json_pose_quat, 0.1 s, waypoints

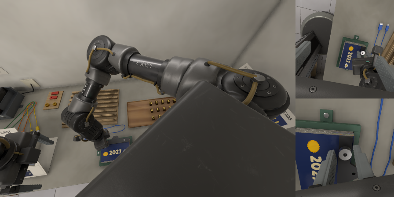R 383 -6 64, 0 0 -100, 95 -32 0, 30. L 356 149 318, 0 0 -100, 81 -59 0, 110. Base. Head -44 56. Camera 101 -49 735, 40 -39 -83, -69 -72 0
{"right": {"position": [0.383, -0.006, 0.064], "rotation": [0.002, 0.813, 0.583, 0.001], "gripper": 0.030}, "left": {"position": [0.356, 0.149, 0.318], "rotation": [0.000, 0.892, 0.453, 0.001], "gripper": 0.110}, "base": [0.000, 0.000, 0.000], "head": [-0.768, 0.977]}

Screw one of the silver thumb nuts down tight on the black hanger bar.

{"right": {"position": [0.384, -0.006, 0.064], "rotation": [0.002, 0.544, 0.839, 0.001]}, "left": {"position": [0.357, 0.148, 0.319], "rotation": [0.002, 0.892, 0.452, 0.001]}, "head": [-0.759, 0.973]}
